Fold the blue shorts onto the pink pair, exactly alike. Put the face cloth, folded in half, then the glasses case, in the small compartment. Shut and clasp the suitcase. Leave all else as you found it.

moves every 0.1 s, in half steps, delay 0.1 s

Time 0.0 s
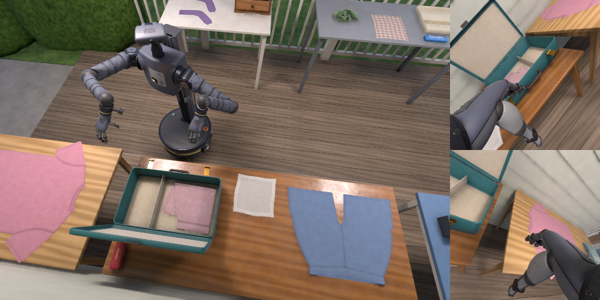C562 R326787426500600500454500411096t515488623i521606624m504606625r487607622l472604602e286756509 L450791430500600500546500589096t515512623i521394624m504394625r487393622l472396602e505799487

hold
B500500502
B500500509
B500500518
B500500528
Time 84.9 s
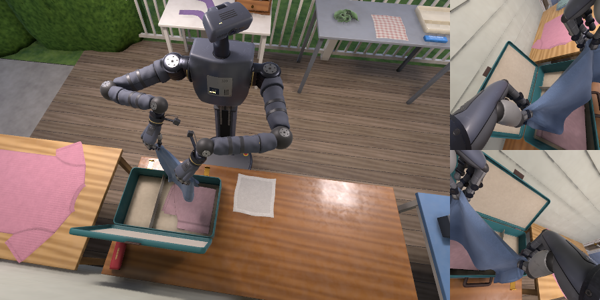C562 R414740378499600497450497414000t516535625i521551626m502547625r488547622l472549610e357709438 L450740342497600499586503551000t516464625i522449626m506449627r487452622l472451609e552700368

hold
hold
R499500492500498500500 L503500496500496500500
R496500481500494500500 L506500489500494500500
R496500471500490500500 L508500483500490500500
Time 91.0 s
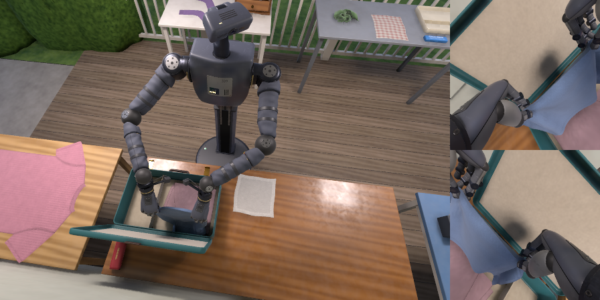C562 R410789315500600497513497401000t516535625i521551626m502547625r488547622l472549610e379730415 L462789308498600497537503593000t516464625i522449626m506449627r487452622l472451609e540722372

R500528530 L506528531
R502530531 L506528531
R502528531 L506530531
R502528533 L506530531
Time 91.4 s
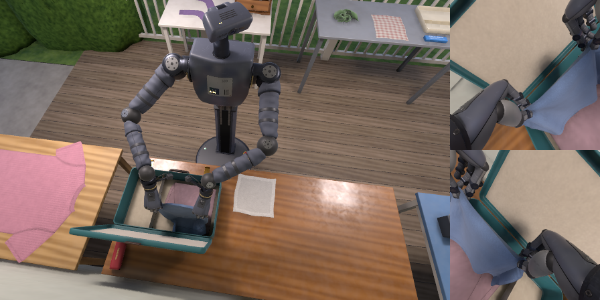C562 R411795321500600497513497401000t516535625i521551626m502547625r488547622l472549610e377733419 L463795315498600497537503593000t516464625i522449626m506449627r487452622l472451609e543726373

R502528531 L508530531e510510503
R502528531 L508528531e510510503
R500528532 L506528529
R500528532 L506530531
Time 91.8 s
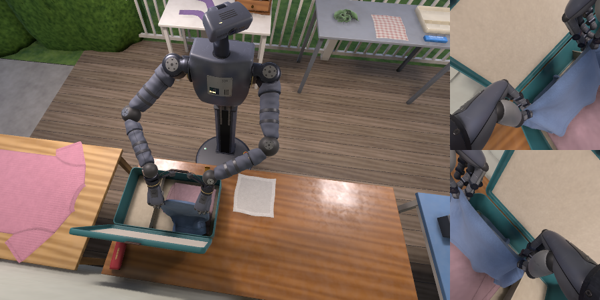C562 R412801327500600497513497401000t516535625i521551626m502547625r488547622l472549610e375735424 L464801321498600497537503593000t516464625i522449626m506449627r487452622l472451609e545729374

R502528531 L506528531500500498500
R500528530502500500500 L506526531
R500526528 L506526529502500498500
R500522526504500501500 L507524525504500499500
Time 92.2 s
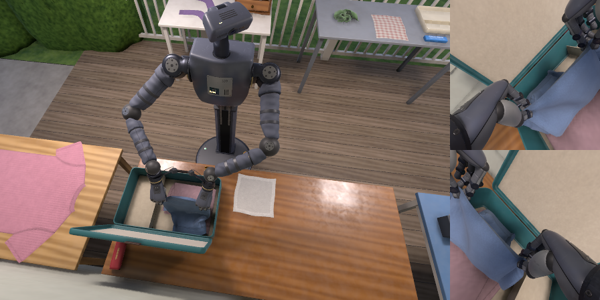C562 R413807334500600497513497401000t516535625i521551626m502547625r488547622l472549610e374738428 L464807327499600497537503593000t516464625i522449626m506449627r487452622l472451609e547733376

R501518520e495498505 L505520521504500499500
R500514516504500501500 L506514515
L505508509502500498500
R497502504
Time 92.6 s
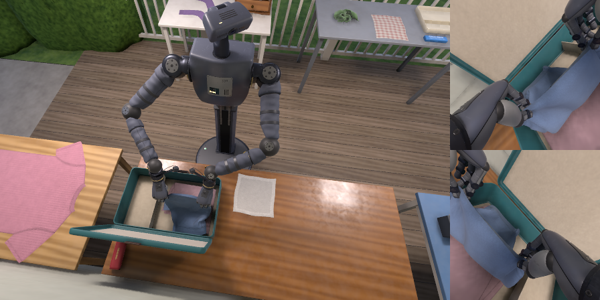C562 R413812338500600500513500401000t516535625i521551626m502547625r488547622l472549610e373738430 L465811332499600499537501593000t516464625i522449626m506449627r487452622l472451609e547736377

R498500502
hold
hold
R497492495 L503494496
R495486491 L501486490
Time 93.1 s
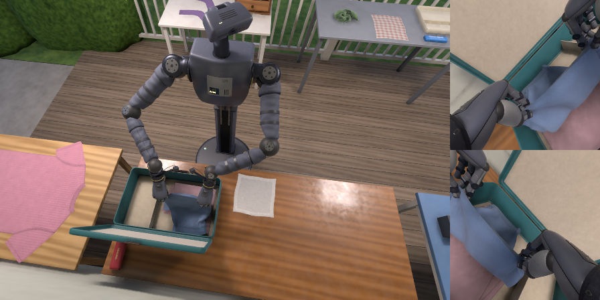C562 R413812339500600500513500401000t516535625i521551626m502547625r488547622l472549610e373738430 L465812332500600500536500593000t516464625i522449626m506449627r487452622l472451609e547736377

R496478485498500500500 L500478484498500500500
R495474481 L501472480
R495468477 L499468476e498474488
R494466473 L500468474
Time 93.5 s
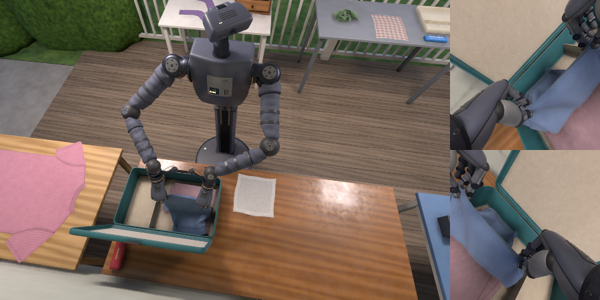C562 R413807335501600499513499401000t516535625i521551626m502547625r488547622l472549610e373737428 L464807329500600499536501593000t516464625i522449626m506449627r487452622l472451609e547734376

R494466471498502500500 L500468472498500500500
R494468471 L500468472
R494468473498500502500 L500468472498500502500
R494468471 L498470471
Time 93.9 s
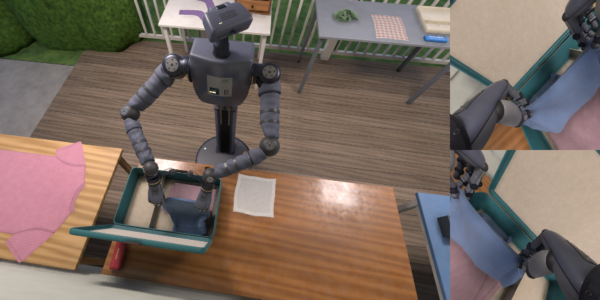C562 R412800329501600498512498401000t516535625i521551626m502547625r488547622l472549610e374735425 L464800323499600498536502593000t516464625i522449626m506449627r487452622l472451609e546729374

R494470471498500500500 L498470469
R494470469 L498470469
R492470469 L498470469
R492470469 L498468467
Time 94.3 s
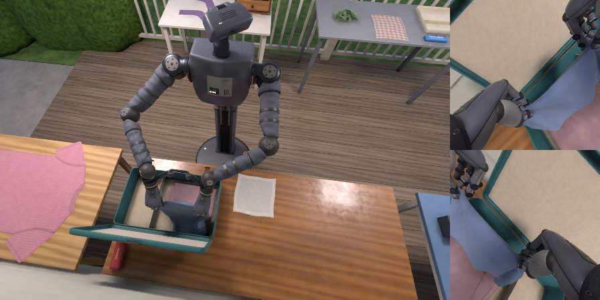C562 R411794323501600497513497401000t516535625i521551626m502547625r488547622l472549610e375732421 L463795316499600498536502593000t516464625i522449626m506449627r487452622l472451609e544726373

R492472467 L499472466
R493476465 L499478466
R492484467 L499484466
R494492469 L498490467498500500500
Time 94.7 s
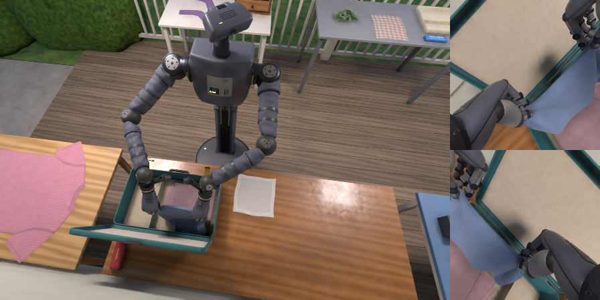C562 R410789315501600497513497401000t516535625i521551626m502547625r488547622l472549610e378730416 L462789309499600498536502593000t516464625i522449626m506449627r487452622l472451609e541723372

R494494473 L498494473
R495496479 L501496480
L502498488
R496498497
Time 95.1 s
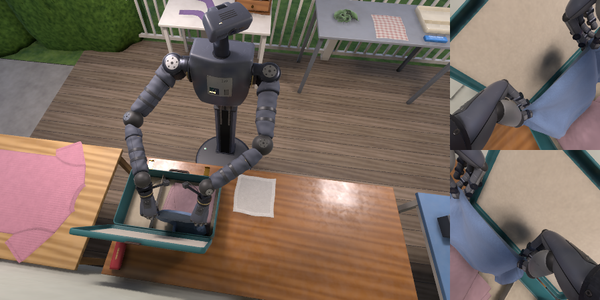C562 R410789310501600497513497401000t516535625i521551626m502547625r488547622l472549610e382730411 L461789304499600497536503593000t516464625i522449626m506449627r487452622l472451609e537723372

L502498500
hold
hold
hold
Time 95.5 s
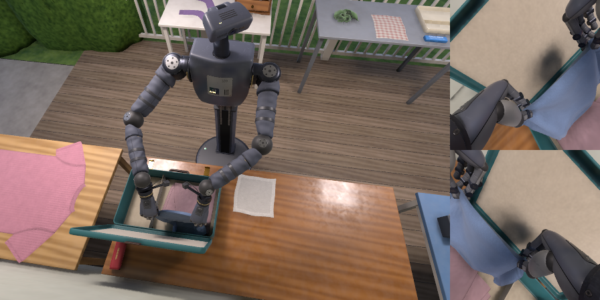C562 R410789310501600497513497401000t516535625i521551626m502547625r488547622l472549610e382730411 L461789304499600497536503593000t516464625i522449626m506449627r487452622l472451609e536723372

hold
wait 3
R498506502 L502506500
R498516502 L502516500e496500501
R497524504 L504526503
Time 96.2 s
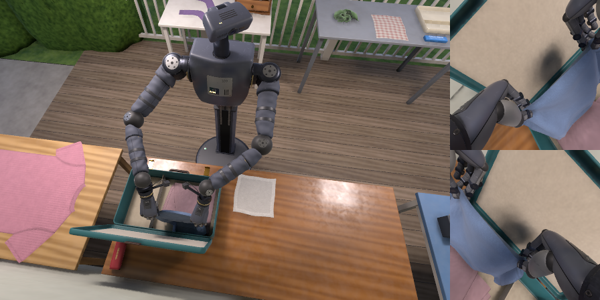C562 R410790310501600497513497401000t516535625i521551626m502547625r488547622l472549610e382730411 L461790304499600497536503593000t516464625i522449626m506449627r487452622l472451609e536723372

R497530506 L503528505
R498534512 L504532513
R500532518 L505532519
R500528526e488508516 L506530527
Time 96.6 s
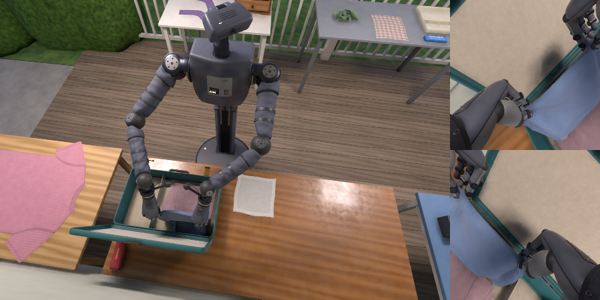C562 R410796312501600497513497401000t516535625i521551626m502547625r488547622l472549610e383733412 L462796305499600497536503593000t516464625i522449626m506449627r487452622l472451609e535725373

R501528534e481506522 L506526531
R501524534 L508526533
R501524534 L507526535
R499524534 L506524533
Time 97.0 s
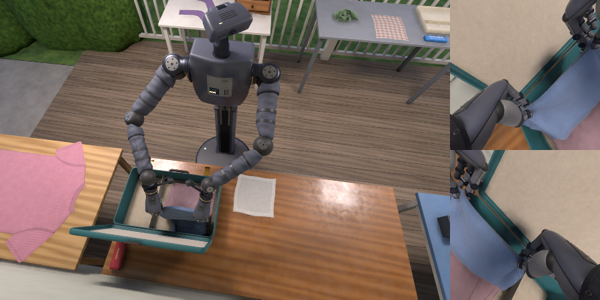C562 R411802318501600497513497401000t516535625i521551626m502547625r488547622l472549610e380734416 L462802312499600497536504593000t516464625i522449626m506449627r487452622l472451609e539729374

R501524534 L508524533
R501522536 L507524535
R501522536 L507522535e514508504
R501522534502500500500 L507522535502500498500
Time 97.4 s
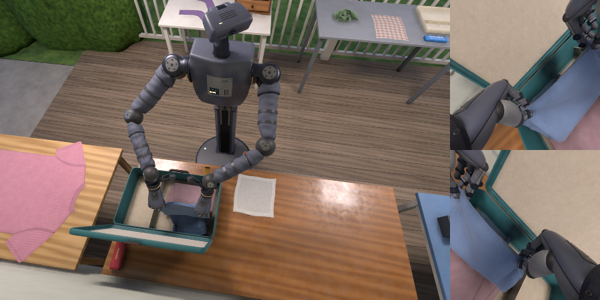C562 R412807325501600497513497401000t516535625i521551626m502547625r488547622l472549610e378737421 L463807319499600497536503593000t516464625i522449626m506449627r487452622l472451609e542732375

R501522534504500501500 L507522535504500499500
R501522534504500501500 L507524535504500499500
R501522536504500501500 L508522533504500499500
R501520536504500501500 L507522535504500499500
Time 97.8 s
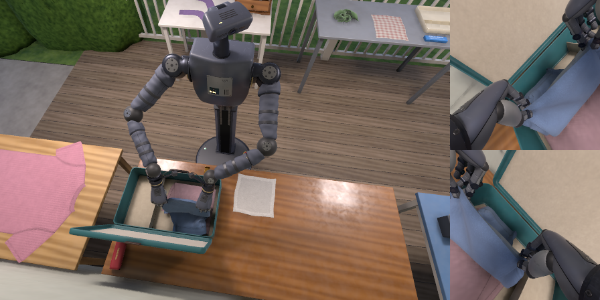C562 R413812333501600499513499401000t516535625i521551626m502547625r488547622l472549610e376739425 L464812326499600499536501593000t516464625i522449626m506449627r487452622l472451609e544735377

R501520536 L507520535
R501520536504500501500 L507522537505500497500
R503520537 L507522535
R501520536504500503500 L505520535504502499500e508506503
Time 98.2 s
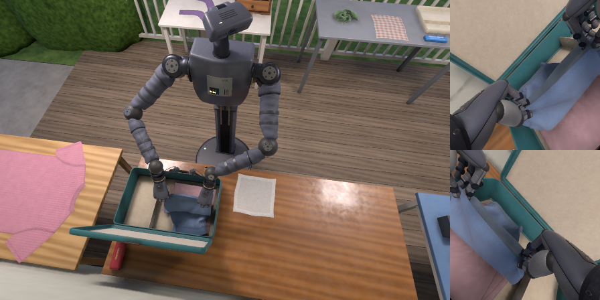C562 R414816340500600502513501401000t516535625i521551626m502547625r488547622l472549610e374740430 L465816334500600502536498593000t516464625i522449626m506449627r487452622l472451609e546738378

R501522536506500503500 L507520537504500499500
R501520534506500501500 L507520537505500497500
R503520537506500501500 L509522538506500497500
R503520537 L507520535
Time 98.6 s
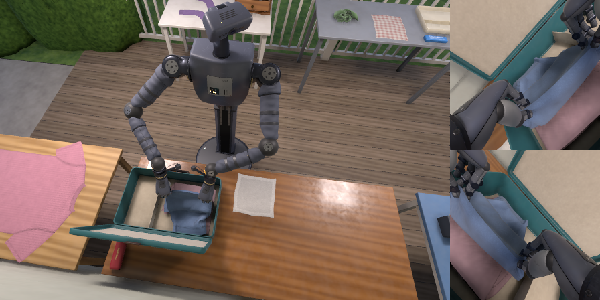C562 R414821348499600505513505401000t516535625i521551626m502547625r488547622l472549610e373742434 L466821342502600504536495593000t516464625i522449626m506449627r487452622l472451609e547740380

R503518537506500501500 L507518535505500497500
R501516534506500501500 L507518535505500497500
R500516530 L506516531504500499500
R500514526504500501500 L507514525504500499500
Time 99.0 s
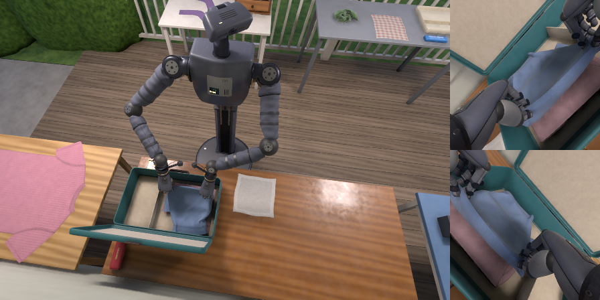C562 R415824355499600508513508401000t516535625i521551626m502547625r488547622l472549610e372743437 L467824349503600507536492593000t516464625i522449626m506449627r487452622l472451609e548743381

R500508518 L505508519
R498504512 L505504511e501496496
Re496494497 Le499494496
hold
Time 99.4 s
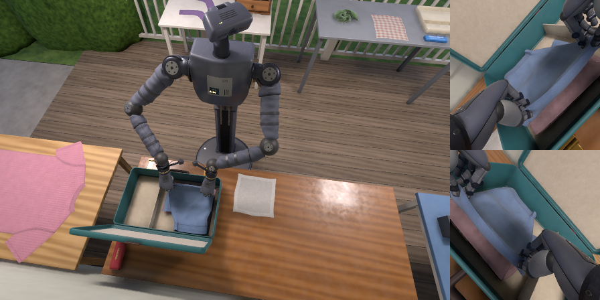C562 R416826358499600509513510401000t516535625i521551626m502547625r488547622l472549610e372744439 L467826352503600509536491593000t516464625i522449626m506449627r487452622l472451609e549744382

hold
hold
hold
R497504506502500500500 L503504505502500498500
R499506510504500501500 L503508510504500499500
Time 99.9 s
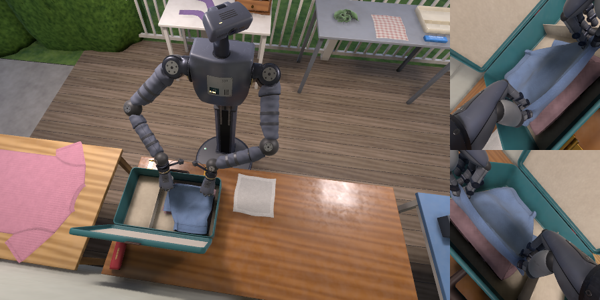C562 R416826358499600510513510401000t516535625i521551626m502547625r488547622l472549610e371743439 L467826352503600509536491593000t516464625i522449626m506449627r487452622l472451609e549743382

R500510514506500501500 L504512515506500497500
R500514518508500501500 L506514517506502497500
R499518522508500501500 L505516521508502497500
R501518522508500503500 L505518521508500497500
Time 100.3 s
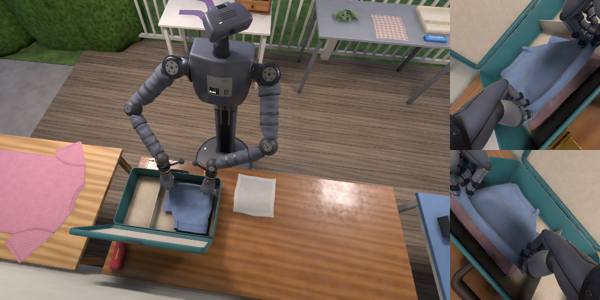C562 R416829362499599514513514402000t516535625i521551626m502547625r488547622l472549610e372743439 L468829355505599513536486592000t516464625i522449626m506449627r487452622l472451609e548744382

R499518520510500503500 L503518521509500495500
R500518518510502501500 L504518519509500495500
R498514514 L504514515506500497500
R498512512506500501500 L505510511504500499500
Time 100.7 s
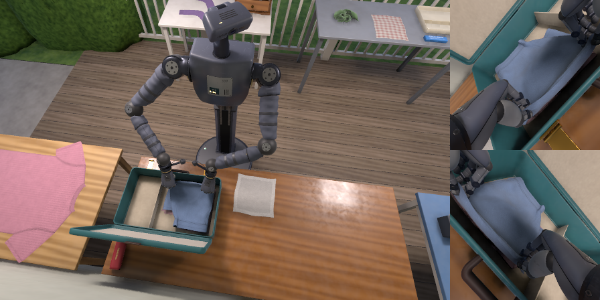C562 R417832365498598520512520403000t516535625i521551626m502547625r488547622l472549610e372744439 L468832359507598519535480591000t516464625i522449626m506449627r487453622l472451609e547746384

L503506508
R497502504
L502500502
hold
Rt503536483 Lt504463481m499513493
Rt502526489i498487494m502496497r499504500l499505500 Lt502473488i498513494m499505495r500495500l499495501
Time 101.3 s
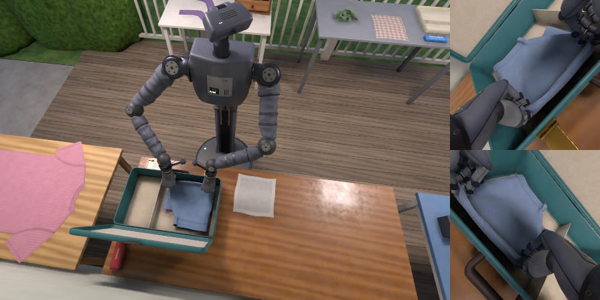C562 R417833366498598522512522403000t516535625i521551626m502547625r488547622l472549610e373745438 L468833360507598520535479591000t516464625i522449626m506449627r487453622l472451609e547747384

Rt500505497i500504499m501510500r499512501l499514501 Lt500495497i499495500m498492499r500487500l498484501
Rt499490500i500515501m500520501r499518501l500520500 Lt499510499i499484499m497484499r499479500l500479500
Rt499487500i500517499m501516500r500518500 Lt499514500i498484500m498484500r500482500
Rt498485501i500516499m501515500r501511499l501507499 L500498500t499516501i498485499m499487500l501492499
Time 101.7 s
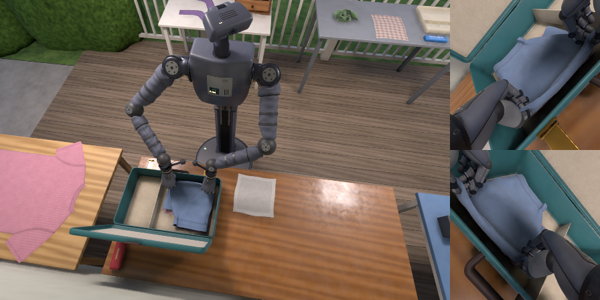C562 R417833367497598522512522403005t516537623i521557626m503556625r487558623l471561610e373745439 L469833360508598520535479591006t516463623i522442626m505442625r487441622l471438610e547747384

R502498500t499494500i500507499m501506499r501506499l501505499 Lt500507501i499494500m499495500l501496499
Lt500501500i500499499
Rt500501500i500499500 Lm500501500
hold
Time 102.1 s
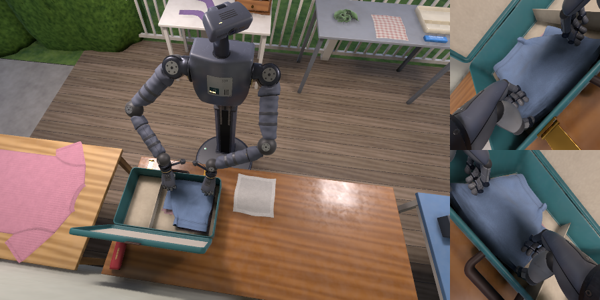C562 R416833367497598522512522403031t515524624i521570625m504570625r488569622l472571609e373744439 L469833360508598520535479591032t515477625i520430626m504430626r487430622l473428609e547747384

hold
R500498498 L500498500
hold
L500498500
R500498500 L500498500
hold
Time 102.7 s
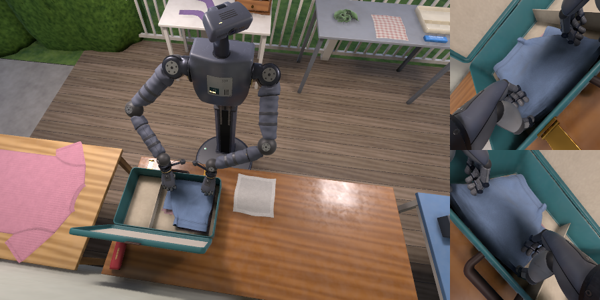C562 R416833366497598522512522403030t515524624i521570625m504569625r488570622l472572609e373744438 L469833360508598520535479591030t515476624i521430625m504431626r487430622l473428609e547746384

R500498500
L500498498
R500496498 L500496498
R500488498 L500490498
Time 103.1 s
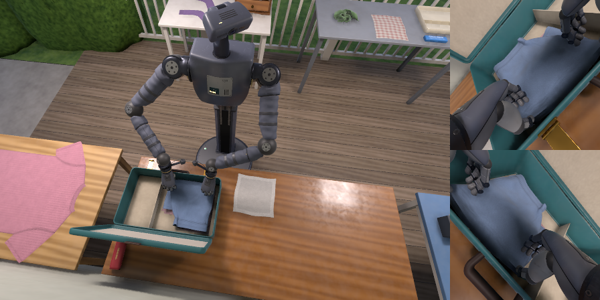C562 R416833366497598522512522403030t515524624i521570625m504569625r488570622l472572609e373744438 L469833360508598520535479591030t515476624i521430625m504431626r487430622l473428609e547746384

R500480498 L500480498
R498470498 L500468498
R498460498 L500460498e508478485
R500452498496500499500 L502454498498500502500
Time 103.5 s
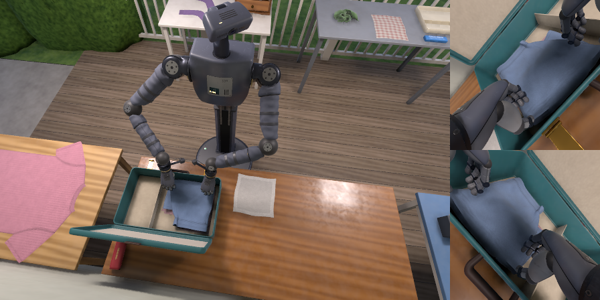C562 R416827366497598522512522403030t515524624i521570625m504569625r488570622l472572609e371743439 L468827359507598520535479591030t515476624i521430625m504431626r487430622l473428609e548745383

R502450500492500499500 L504450499494500503500
R500448502490500499500 L506448503492500503500
R499450504490500499500 L510448501490500503500
R499450506490500499500 L514450504490500503500
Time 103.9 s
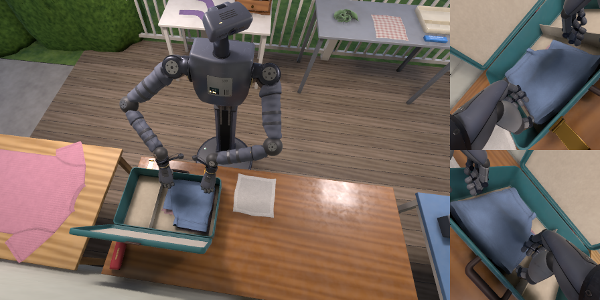C562 R416816366498599516512516402030t515524624i521570625m504569625r488570622l472572609e367738441 L469816359506599515536484592030t515476624i521430625m504431626r487430622l473428609e552740380

R501452506490500499500 L518452502490500503500e532478490
R501456506490500499500 L520456503491500505500e529478492
R501460504490500499500 L518462504494500503500
R501468504492500499500 L516468504494500501500
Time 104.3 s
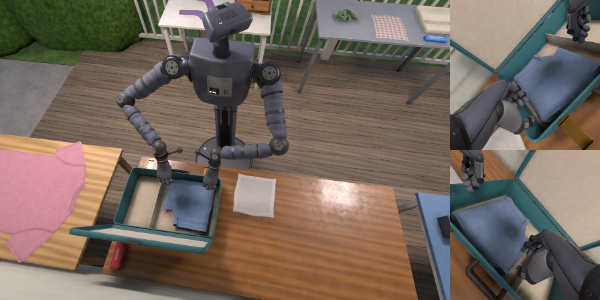C562 R416806367499600508512508401030t515524624i521570625m504569625r488570622l472572609e363734445 L473807360503600508536492593030t515476624i521430625m504431626r487430622l473428609e559736378

R501476506496500499500 L512476504496500501500
R499488504498500500500 L506488503
R500496500 L502496500
hold
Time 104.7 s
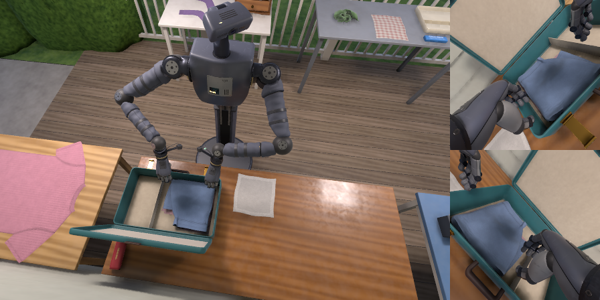C562 R417802367499600505513505401030t515524624i521570625m504569625r488570622l472572609e362732448 L475802360502600505536495593030t515476624i521430625m504431626r487430622l473428609e563734378

hold
hold
B500500508
B500500522
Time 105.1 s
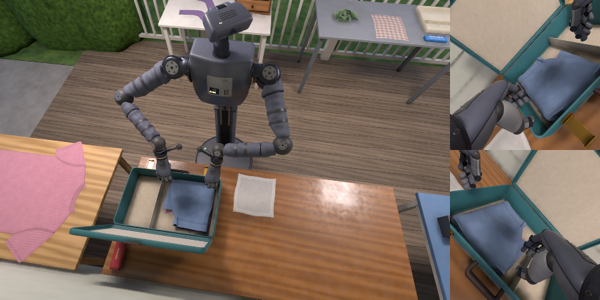C562 R417802367499600505513505401030t515524624i521570625m504569625r488570622l472572609e362732448 L475802360502600505536495593030t515476624i521430625m504431626r487430622l473428609e563734378

R502500498 B500500539
L506500499 B500500553
B500500563
R504498499 B500500569
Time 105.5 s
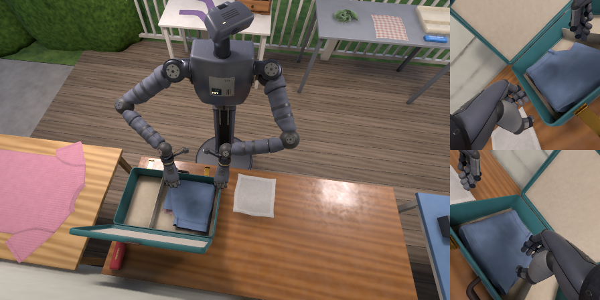C562 R431802358499600505525505403030t515524624i521570625m504569625r488570622l472572609e365732434 L490802359501600505524495597030t515476624i521430625m504431626r487430622l473428609e572734386

B500500571
L500500502 B500500569
R500500502 B500500563
B500500554
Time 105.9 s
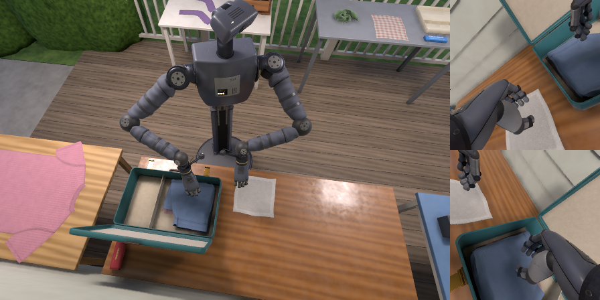C562 R457802348498600504545505411030t515524624i521570625m504570625r488570622l472572609e377732409 L515802361500600505503495600030t515476624i521430625m504431626r487430622l473428609e590734405

B500500541
L498500500 B500500526
R496500501 B500500511
R494500501 L494500499
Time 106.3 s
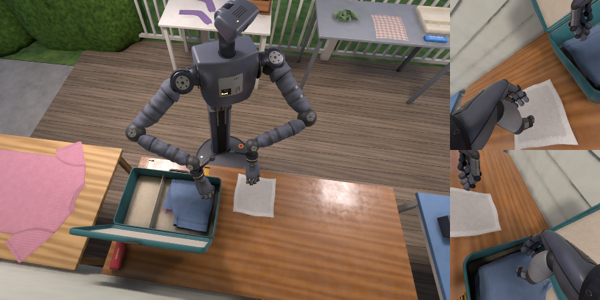C562 R472802345497600504554505416030t515524624i521570625m504570625r488570622l472572609e387732394 L527802364499600505492495600030t515476624i521430625m504431626r487430622l473428609e598734418

hold
hold
hold
hold
